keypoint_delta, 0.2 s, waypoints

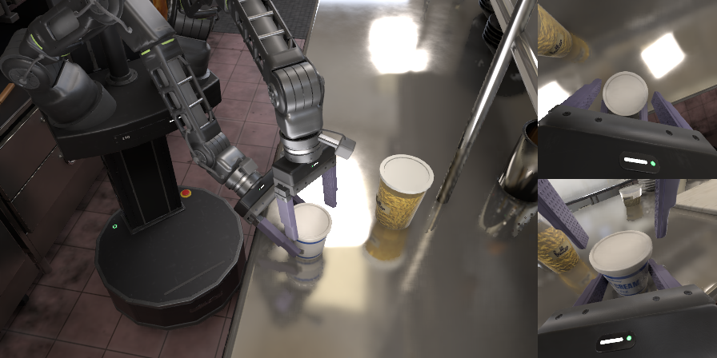R 69 695 518, 74 42 -53, -58 0 -81, 76. L 76 622 510, 15 98 -15, -71 0 -70, 98. Camera 728, 0 72 70, 100 1 0

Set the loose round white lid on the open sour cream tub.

R500500500498500496503500503 L500500499523500523477500478
